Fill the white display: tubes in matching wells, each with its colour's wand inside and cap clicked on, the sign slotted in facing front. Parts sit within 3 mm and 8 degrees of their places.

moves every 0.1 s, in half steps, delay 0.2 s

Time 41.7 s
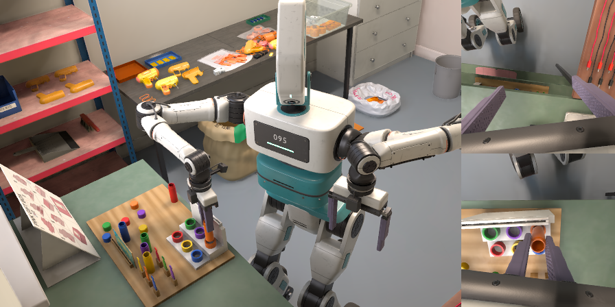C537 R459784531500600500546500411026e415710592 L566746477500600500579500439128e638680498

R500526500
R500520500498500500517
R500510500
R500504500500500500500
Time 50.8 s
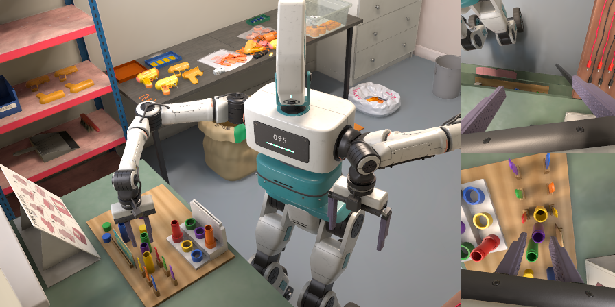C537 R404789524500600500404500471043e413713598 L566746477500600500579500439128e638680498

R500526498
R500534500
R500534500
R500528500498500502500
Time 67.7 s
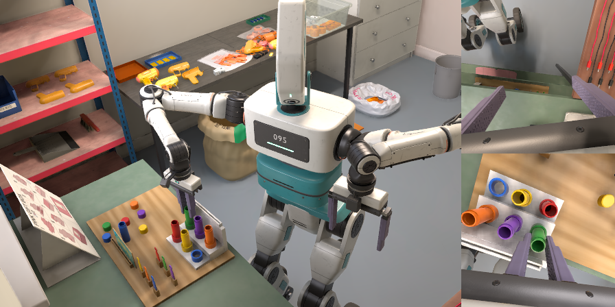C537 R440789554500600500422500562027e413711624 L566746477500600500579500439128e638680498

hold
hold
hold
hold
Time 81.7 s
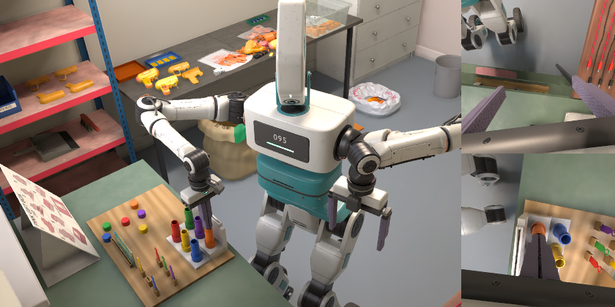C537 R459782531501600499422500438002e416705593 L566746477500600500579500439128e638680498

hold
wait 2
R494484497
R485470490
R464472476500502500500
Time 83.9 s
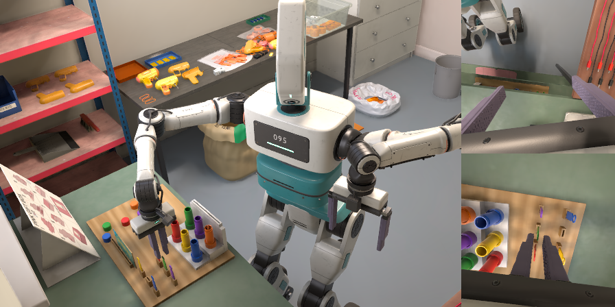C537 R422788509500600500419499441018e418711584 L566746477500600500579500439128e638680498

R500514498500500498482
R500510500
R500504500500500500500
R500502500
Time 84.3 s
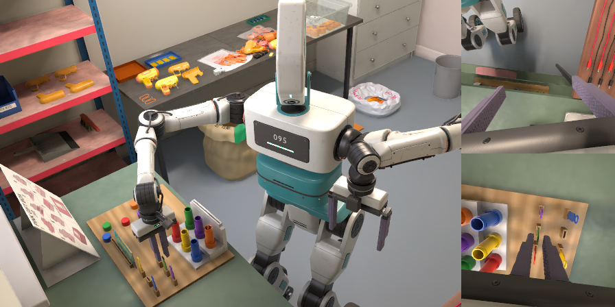C537 R422791509501600500419500441018e418713583 L566746477500600500579500439128e638680498

hold
hold
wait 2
R500476500
R502450502
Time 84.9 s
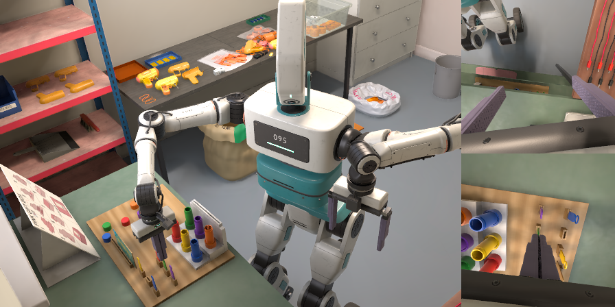C537 R422792509500600500419500442002e418713583 L566746477500600500579500439128e638680498

R505424511e500458514
R509410525
R519414550502498500500
R529430571502496500500
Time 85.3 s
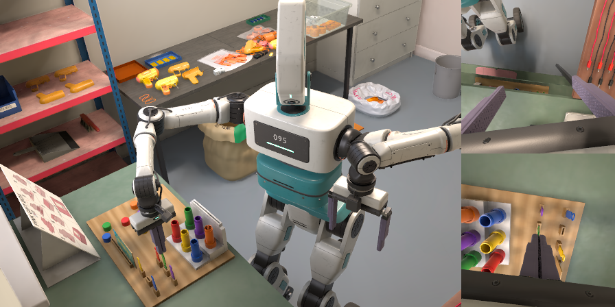C537 R423779511500600499419500442002e417705587 L566746477500600500579500439128e638680498

R533446584
R537456590502498498500
R538466597504498498500
R538472599504498500500
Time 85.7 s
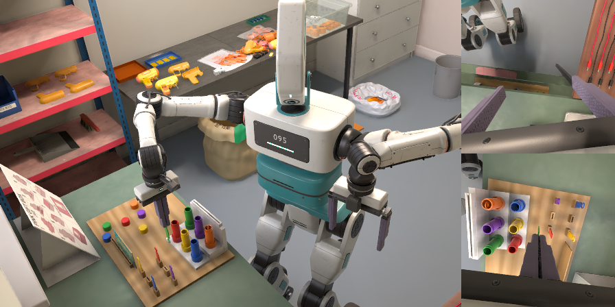C537 R429765526499600499420499440002e415700602 L566746477500600500579500439128e638680498

R538480595502498500500e502494577
R535488588502498498500e505500569
R527502567
R518512542
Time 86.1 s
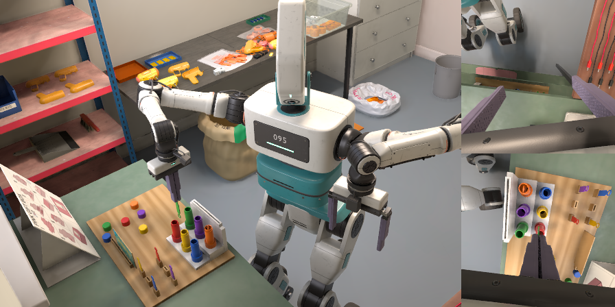C537 R437759547498600500421499439002e415700620 L566746477500600500579500439128e638680498

R508512519
hold
hold
hold
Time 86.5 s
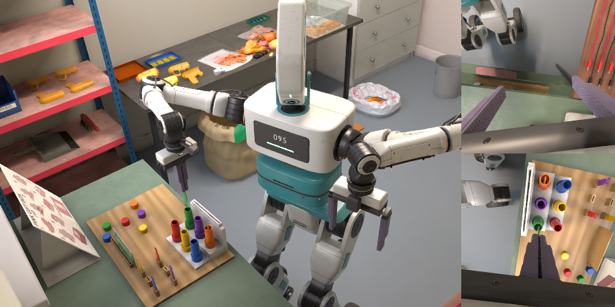C537 R440760555499600501421500438002e415702624 L566746477500600500579500439128e638680498

R500508500500498500500
R500518500
R500524500
R500530500
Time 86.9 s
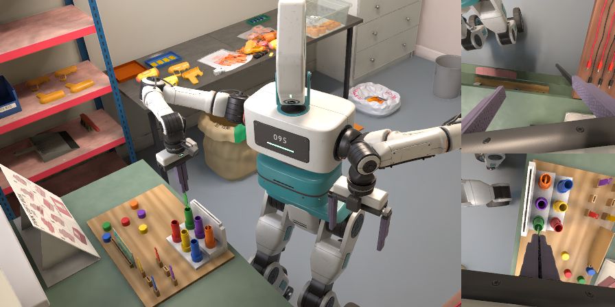C537 R440762555499600501422500438002e415703624 L566746477500600500579500439128e638680498

R498542500498500498500
R498554500494500495500
R498560502
R500558502
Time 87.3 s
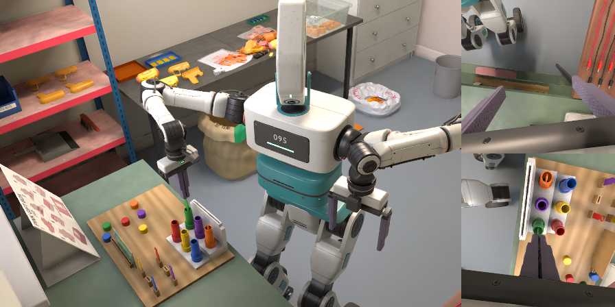C537 R440771554501600500422501438002e414707626 L566746477500600500579500439128e638680498

R500544500
R500530500500500500516
R500516500
hold
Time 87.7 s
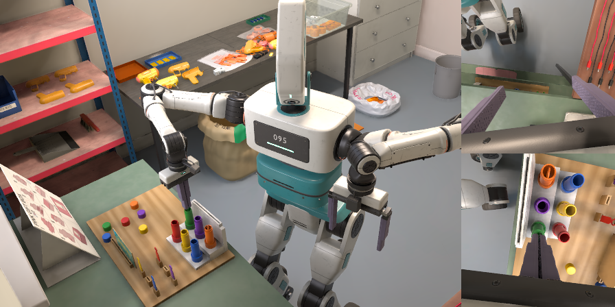C537 R440781555502600499422501438002e414710626 L566746477500600500579500439128e638680498

hold
hold
hold
R496484496
R489470487e501482492
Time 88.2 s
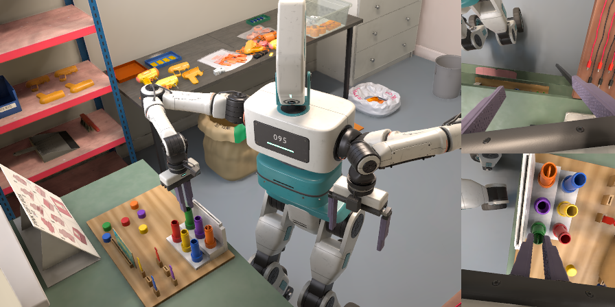C537 R440782555502600499422501438018e414711626 L566746477500600500579500439128e638680498

R472474465
R452488441500502500500
R439502427
R434510422500502502500
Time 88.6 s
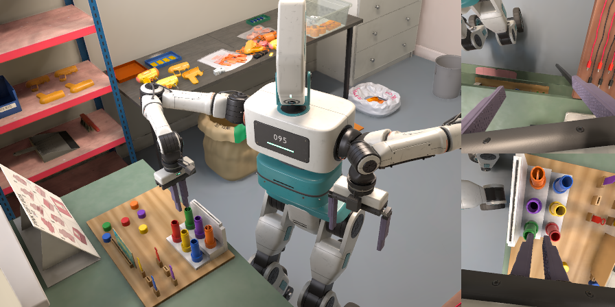C537 R434777547502600499421501438018e413708621 L566746477500600500579500439128e638680498

R432516420500502502500e500496428
R432518418500502502500
R430518418500502504500
R432520420500502504500
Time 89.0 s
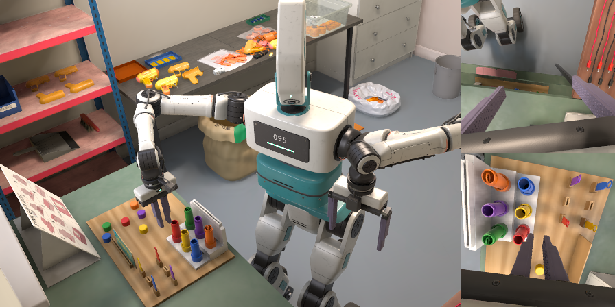C537 R419780530502600500420501439018e413707605 L566746477500600500579500439128e638680498

R436522423500502502500
R441522429498502502500
R455524447
R469522467
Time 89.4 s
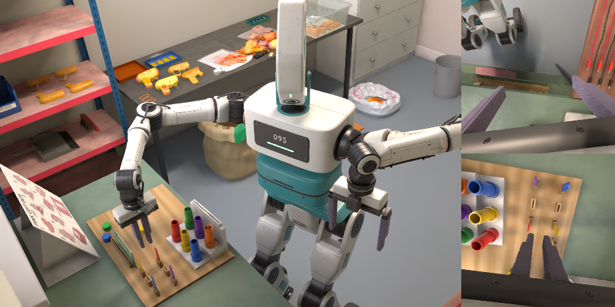C537 R406785514501600501419501441018e416711587 L566746477500600500579500439128e638680498

R484514484
R494504495500500502500
hold
hold
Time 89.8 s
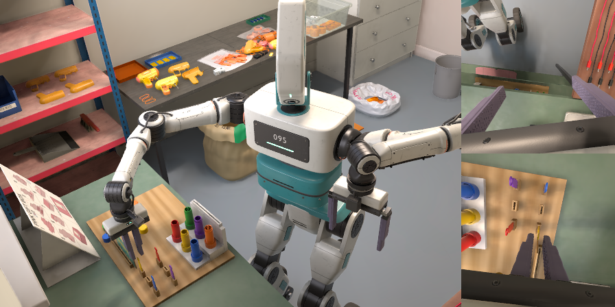C537 R402788509500600500419500441018e418713582 L566746477500600500579500439128e638680498

R500510498
R502518498500502500500
R502520500
R500514500500500500482
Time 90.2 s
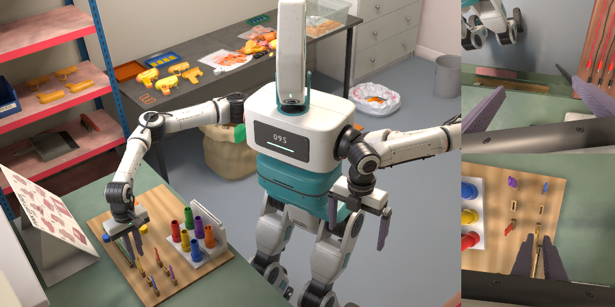C537 R402789509500600500419500441018e418714582 L566746477500600500579500439128e638680498

R500508500
R500506500
hold
hold
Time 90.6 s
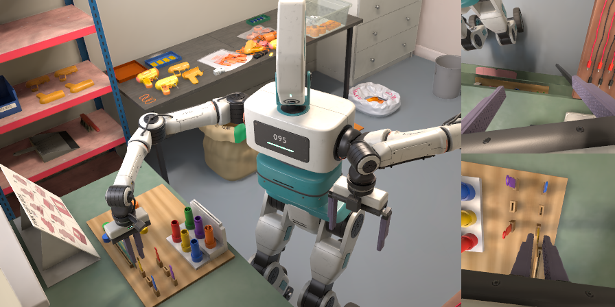C537 R402792509500600500419500441018e418715582 L566746477500600500579500439128e638680498

hold
hold
hold
R500476500
R502452500
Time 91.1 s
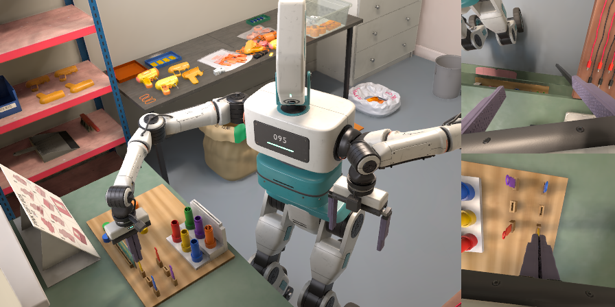C537 R402792509500600500419500441002e418715582 L566746477500600500579500439128e638680498

R506426503
R515410510e502450516
R534410524e497452530
R552422536502498500500e494462542
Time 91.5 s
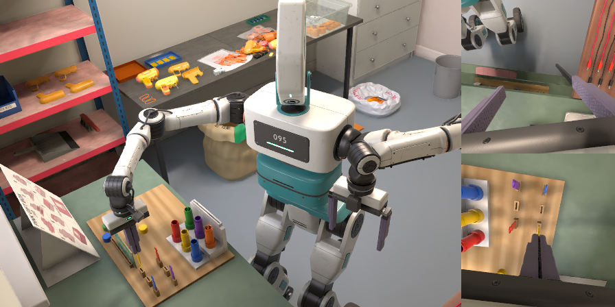C537 R403777510500600500419500441002e418707584 L566746477500600500579500439128e638680498

R566442545e493466548
R577460551502496500500
R585476555
R586486558
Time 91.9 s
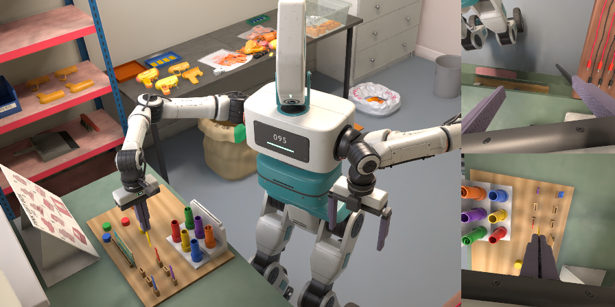C537 R417764519498600500420499440002e416700594 L566746477500600500579500439128e638680498

R583498555502498498500
R573510548
R551522534
R528528517
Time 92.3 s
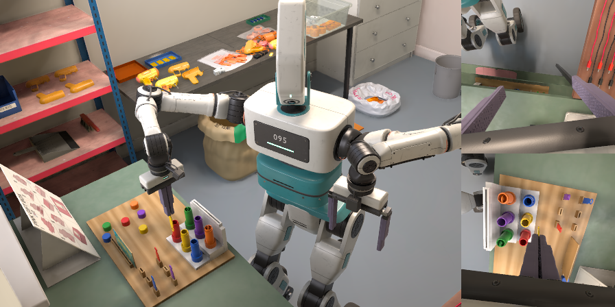C537 R434762531498600501421499439002e415699603 L566746477500600500579500439128e638680498

R513520507
R504508502
hold
hold
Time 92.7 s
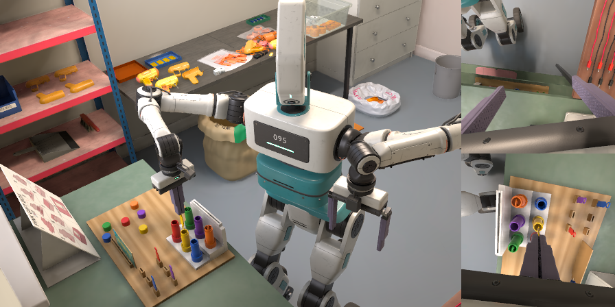C537 R438766533499600501421500439002e415700604 L566746477500600500579500439128e638680498

R500508500500498500500
R500518500
R498524500
R498530500500500498500
R500544500496500496500
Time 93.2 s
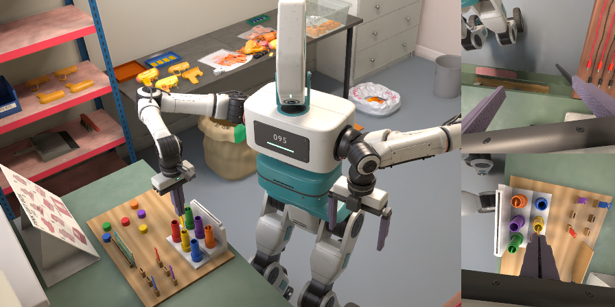C537 R438769533499600501422500438002e414702604 L566746477500600500579500439128e638680498

R498554502494500495500e494520515
R498560502
R500558500
R500546500
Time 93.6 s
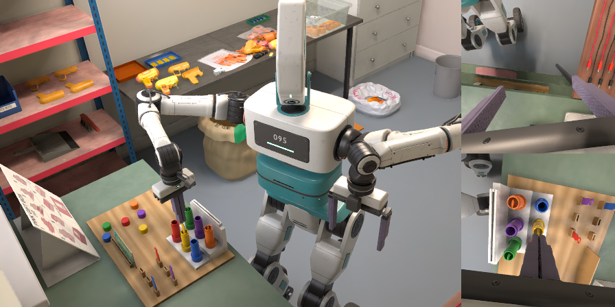C537 R437779534501600499422501438002e413706605 L566746477500600500579500439128e638680498

R500530500498500500516
R500514500
R500504500500500500500
hold
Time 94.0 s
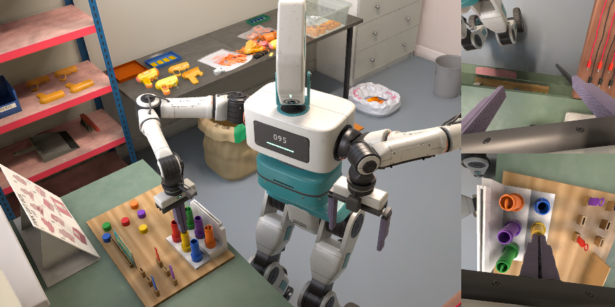C537 R438788534502600498422500438002e413709605 L566746477500600500579500439128e638680498

hold
R500500500
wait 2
R498482496
R494468485
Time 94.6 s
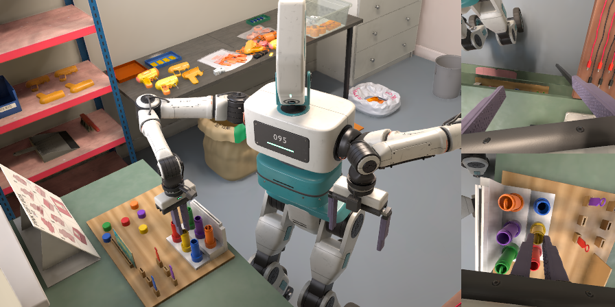C537 R438788533502600498422500438018e413709605 L566746477500600500579500439128e638680498

R478470457
R465482430502502500500
R457494413e516494423
R454504407500504502500e521500418
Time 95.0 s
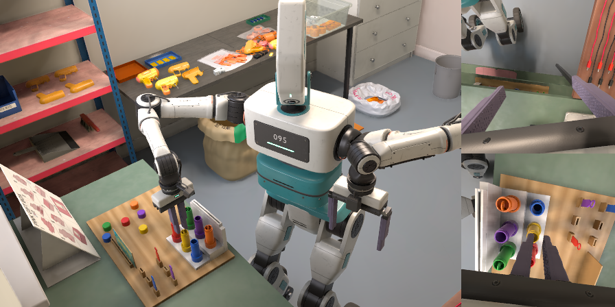C537 R434782527502600499421500438018e414708598 L566746477500600500579500439128e638680498

R452508404e528504412
R454510405500502502500e534512411
R456512407500502502500
R457516415498502504500
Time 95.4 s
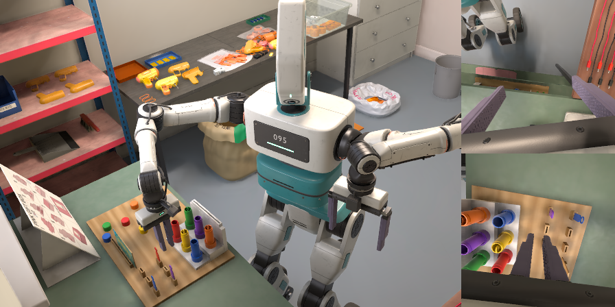C537 R424783507502600500420501440018e420709579 L566746477500600500579500439128e638680498

R467518436498502504500
R478518459
R488512481
R495506493
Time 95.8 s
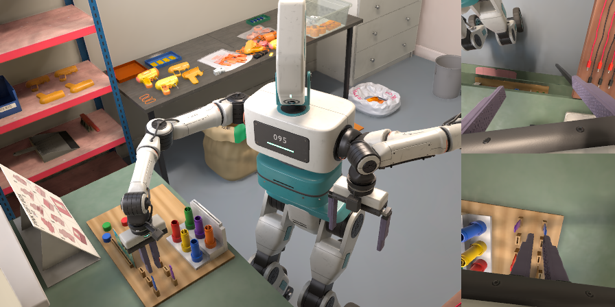C537 R417786491501600500419501441018e429713564 L566746477500600500579500439128e638680498

hold
hold
R500510500
R500518500
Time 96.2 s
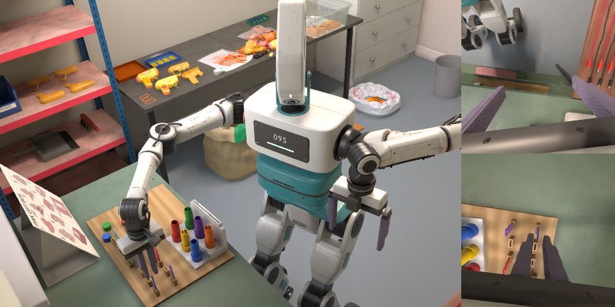C537 R416788489500600500419500441018e429714564 L566746477500600500579500439128e638680498

R500520500
R500514500500500500482
R500508500
R500506500
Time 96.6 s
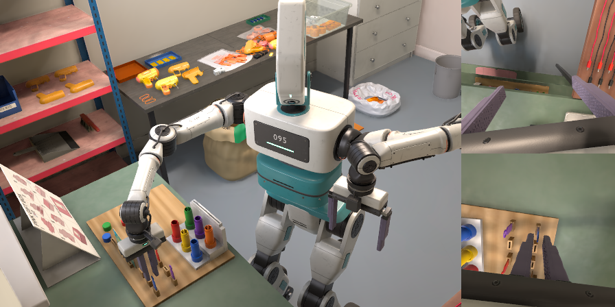C537 R416791489500600500419500441018e429716563 L566746477500600500579500439128e638680498

hold
hold
hold
hold
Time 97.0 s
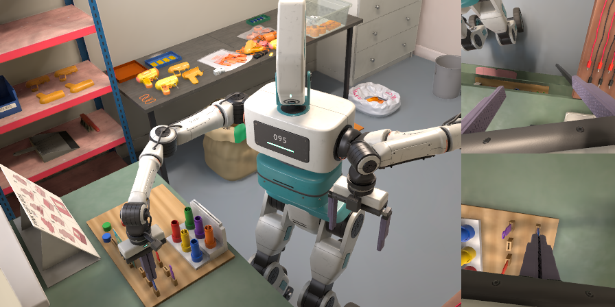C537 R416792489500600500419500441002e429716563 L566746477500600500579500439128e638680498

R500478500
R502452502
R505424507
R513408513
R529410529502498500500
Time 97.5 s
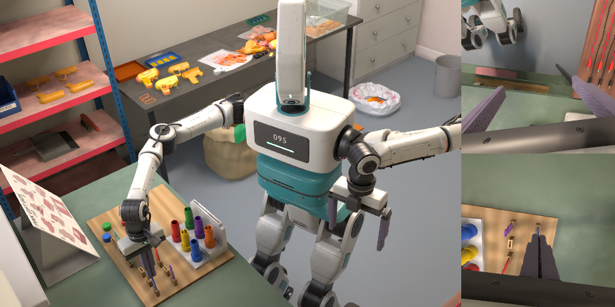C537 R416785490500600499419500441002e428711565 L566746477500600500579500439128e638680498

R545424547
R558444561502498500500
R567460570502498498500
R572474574502498498500e477474560
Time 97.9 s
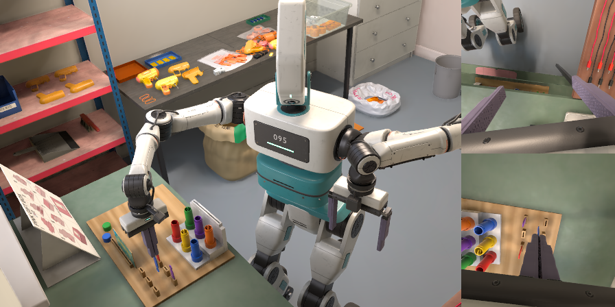C537 R423767497499600500420499440002e424701574 L566746477500600500579500439128e638680498

R572484574502498498500e482478554
R571498572502498498500e485488547
R563510565502498498500e488496539
R543522547
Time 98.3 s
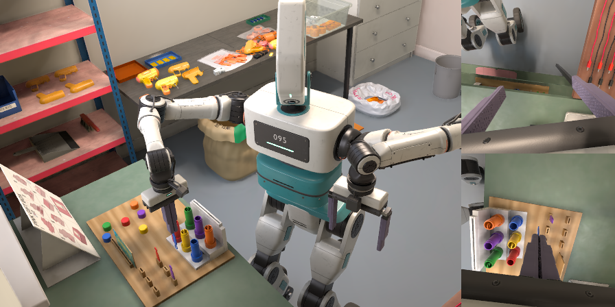C537 R439761513499600500421499439002e420697587 L566746477500600500579500439128e638680498

R523528525
R511522509
hold
hold
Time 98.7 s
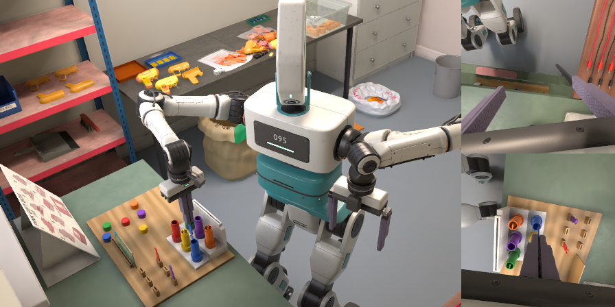C537 R447766522499600501421500438002e418698590 L566746477500600500579500439128e638680498

hold
R500508498
R500518498500498500500
R500524500
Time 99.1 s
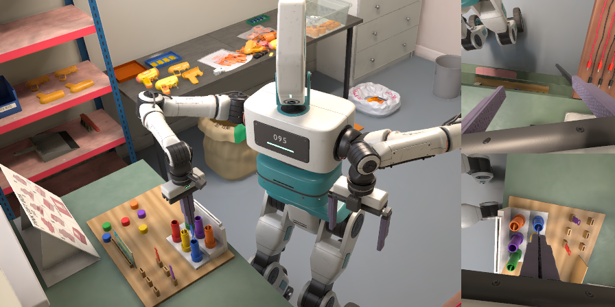C537 R447767522499600501421500438002e418698590 L566746477500600500579500439128e638680498

R498530500
R498542502498500498500
R500554502494500495500
R500558502
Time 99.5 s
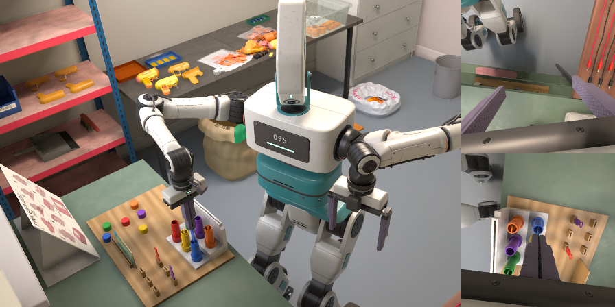C537 R447774522500600500422500438002e417702590 L566746477500600500579500439128e638680498

R500558502
R500546500
R500532500500500500516
R500516500
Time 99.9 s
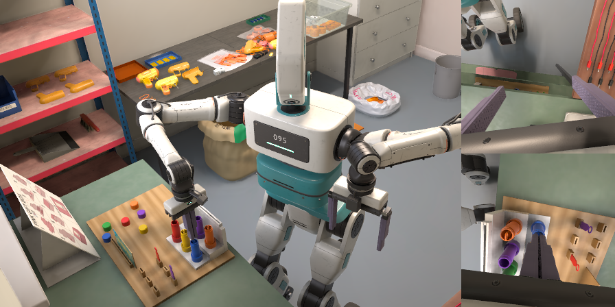C537 R447786522501600499422500438002e416708591 L566746477500600500579500439128e638680498

hold
hold
hold
hold
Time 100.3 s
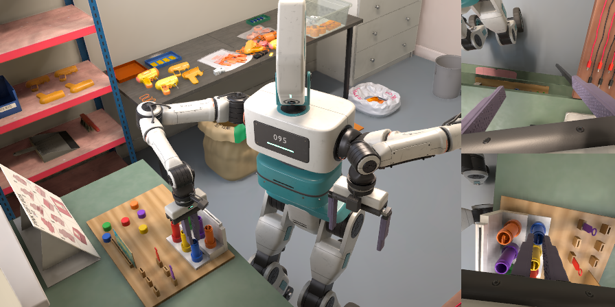C537 R447788522501600499422500438018e416709591 L566746477500600500579500439128e638680498

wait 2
R498484498
R493472491
R481474474500502500500
R466484456e511488471
R456498441502504500500
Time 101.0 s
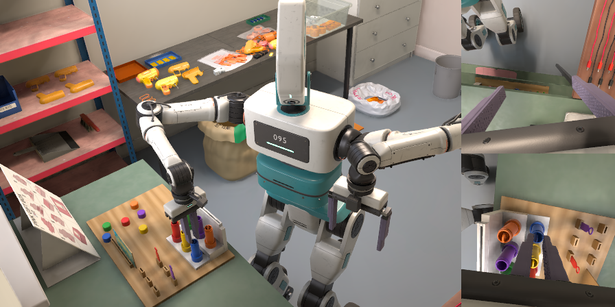C537 R446784520501600498422500438018e416707590 L566746477500600500579500439128e638680498

R449508434502504502500
R451516436502504502500
R454518441
R466518456500502502500
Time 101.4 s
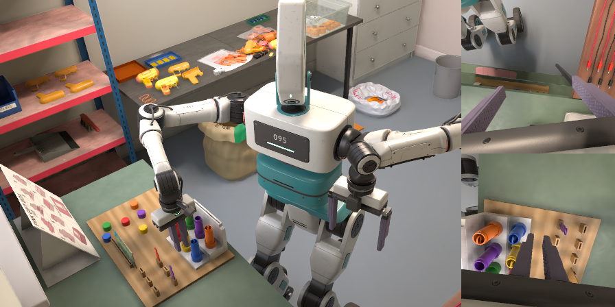C537 R436784508501600500420501440018e420708579 L566746477500600500579500439128e638680498

R479514472
R489508487
hold
hold
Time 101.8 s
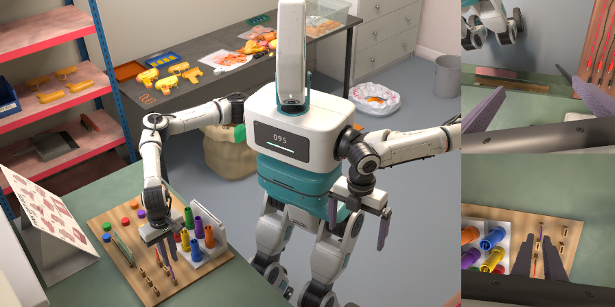C537 R430787499501600501419501441018e423711573 L566746477500600500579500439128e638680498

hold
R500510500
R500518500
R500520500
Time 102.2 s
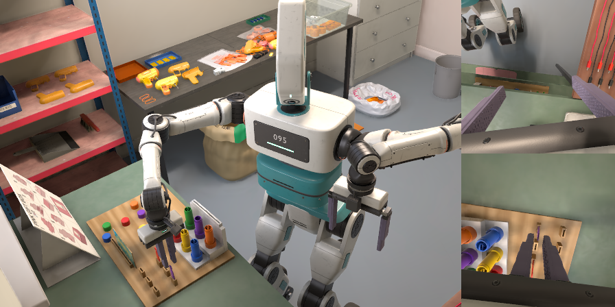C537 R429788499500600500419500441018e423711573 L566746477500600500579500439128e638680498

R500514498498500500482
R500508500
R500506500
hold
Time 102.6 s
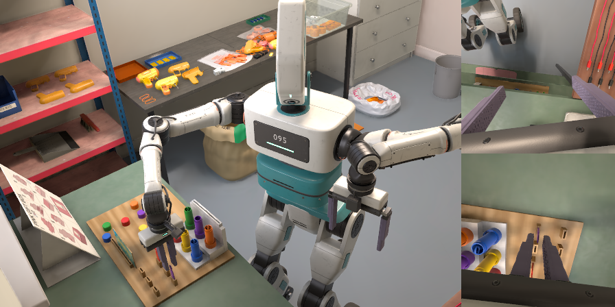C537 R429791499500600500419500441018e422713573 L566746477500600500579500439128e638680498

hold
hold
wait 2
R500478500
R500450502
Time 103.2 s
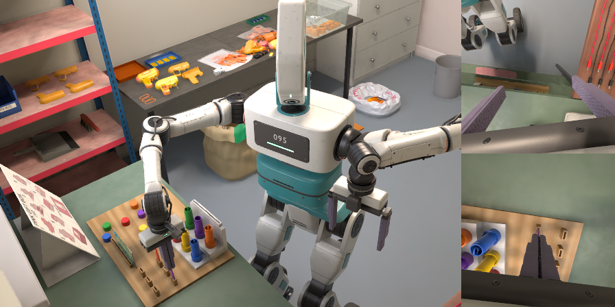C537 R429792499500600499419500441002e422713573 L566746477500600500579500439128e638680498

R505422511
R511410525
R521416547502500500500
R531430566502498500500e486456553
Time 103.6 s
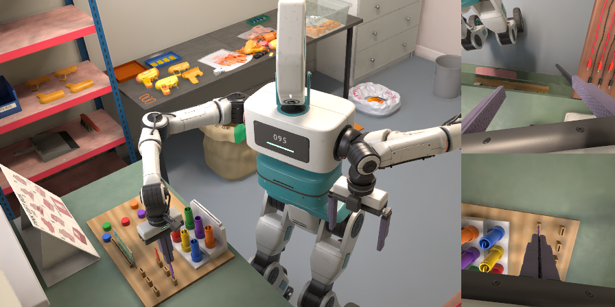C537 R430779501500600499419499441002e422706577 L566746477500600500579500439128e638680498

R538444580
R541456589502498500500
R542466593
R542472593504498498500
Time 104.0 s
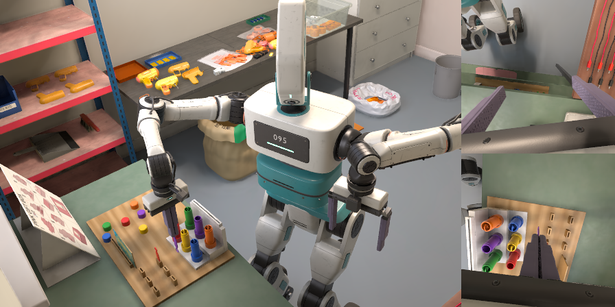C537 R437765515499600499420499440002e418698591 L566746477500600500579500439128e638680498

R542480591504496498500
R541488585
R531502564e495498544
R518512540
